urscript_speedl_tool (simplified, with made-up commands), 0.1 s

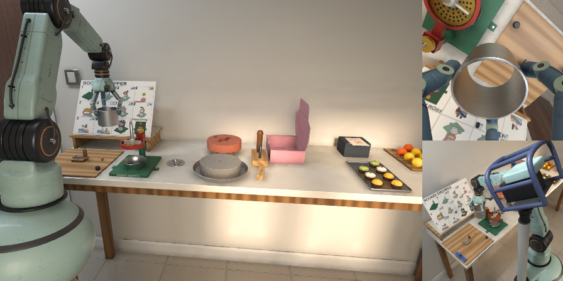R -460 276 1194, -1 100 0, -100 -1 2, 83, tips 0 -53 147, 41 23 146, -42 23 147. Base. Camera 525, 0 33 95, 100 0 0

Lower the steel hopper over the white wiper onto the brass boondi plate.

speedl(in_tool([0.086, -0.170, -0.137, 0.00, 0.00, 0.00]), a=5)
rq_move(133)
set_thumb([0.000, 0.000, 0.000])
set_index([-0.005, 0.010, 0.008])
set_middle([0.005, 0.012, -0.002])
set_base([0.000, 0.000, 0.00])
